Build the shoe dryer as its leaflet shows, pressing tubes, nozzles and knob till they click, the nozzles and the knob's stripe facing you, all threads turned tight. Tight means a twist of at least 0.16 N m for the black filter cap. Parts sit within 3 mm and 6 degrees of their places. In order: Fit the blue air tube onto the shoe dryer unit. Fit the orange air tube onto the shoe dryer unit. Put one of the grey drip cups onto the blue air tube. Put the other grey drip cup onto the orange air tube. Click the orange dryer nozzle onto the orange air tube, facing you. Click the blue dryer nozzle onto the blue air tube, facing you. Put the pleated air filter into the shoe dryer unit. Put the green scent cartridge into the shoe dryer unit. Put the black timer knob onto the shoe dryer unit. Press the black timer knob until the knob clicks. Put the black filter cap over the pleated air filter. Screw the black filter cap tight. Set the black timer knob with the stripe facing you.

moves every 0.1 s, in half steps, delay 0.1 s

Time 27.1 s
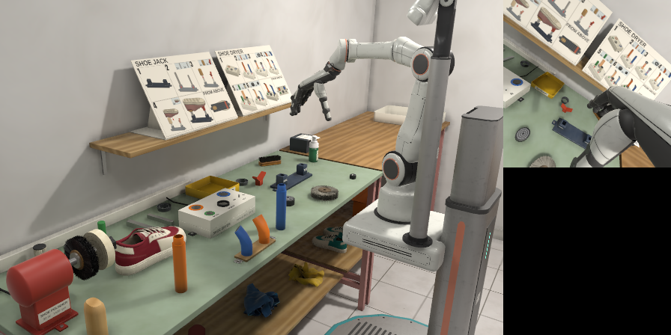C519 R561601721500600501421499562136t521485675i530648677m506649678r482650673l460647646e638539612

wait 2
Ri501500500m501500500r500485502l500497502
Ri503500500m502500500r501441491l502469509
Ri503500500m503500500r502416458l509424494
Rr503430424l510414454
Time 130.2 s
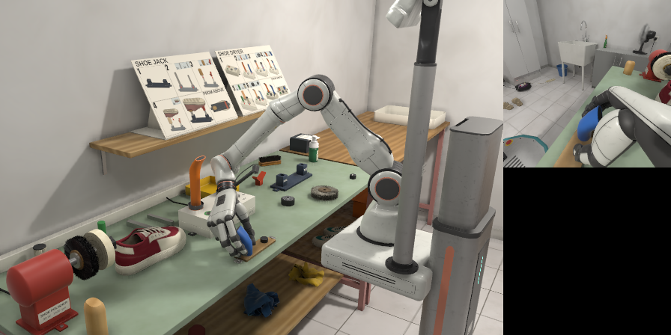C519 R496680588544587476457497410060t521526676i534607678m509608678r486557593l470555584e551561609

Rt500505500i500494500m500496500
Rt500504500i500494500m500496500
Ri500494500m500496500
Rt500503500i500494500m500496500
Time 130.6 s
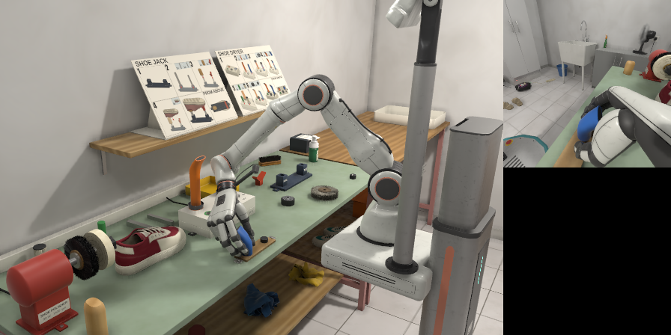C519 R496680588544587476457497410048t522532676i534599678m509603678r486557593l470555584e551560609

Rt500503500i500494500m500496500
Rt500504500i500494500m500496500
Ri500499499m500496500
Rt500504500i500500499m500496500
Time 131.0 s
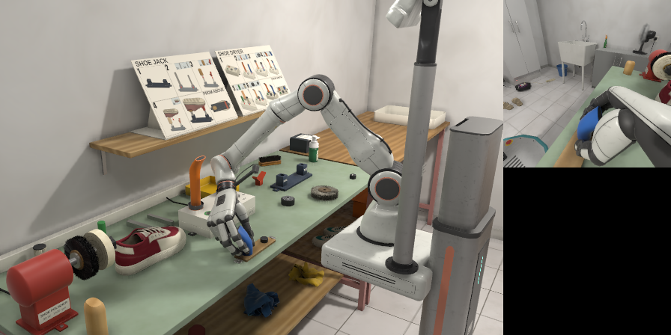C519 R496680588544587476457497410039t522535676i534593679m509597678r486557593l470555584e551560609

Rt500504500m500496500
Rt499504500m500496500
Rt499504500i499500500m500501500
Rt500499500m500499500
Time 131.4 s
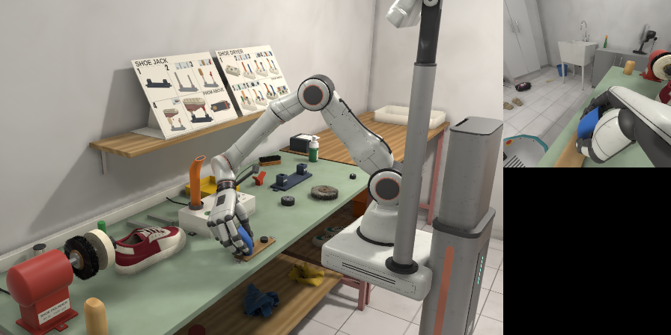C519 R496680588544587476457497410033t522540677i534594678m509593678r486557593l470555584e551560609

Rt501507498i499496499m500496498r500500499l500501499
Rt501515496i499492498m500491497r500500496l501501497
Rt502522494i499489497m500489496l501501496
Rt501520494r500500496l501501496
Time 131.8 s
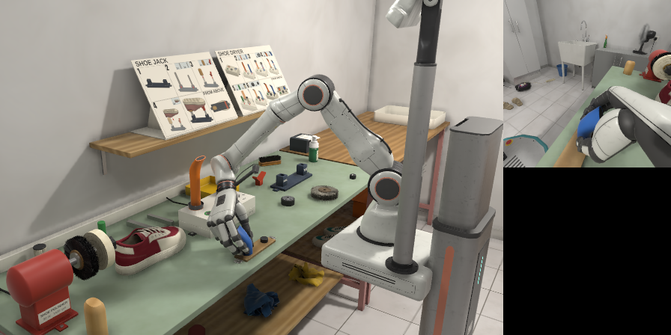C519 R496680588544587476457497410029t522542676i533593678m509593677r486557591l470556582e551560609

Rr500500496l501501496
Rr500501496
Rt502519495r500501496l500501497
Rr500501496l500501497
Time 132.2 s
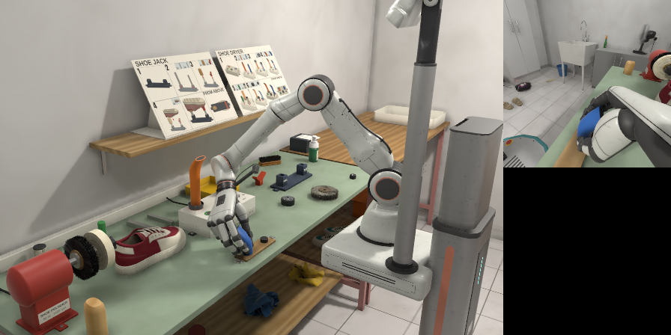C519 R496680588544587476457497410028t521543676i534592678m509592677r486558586l470557577e551560609

hold
R502490500m499489496r500501496l500501497
R502476500
R502462502500502500500
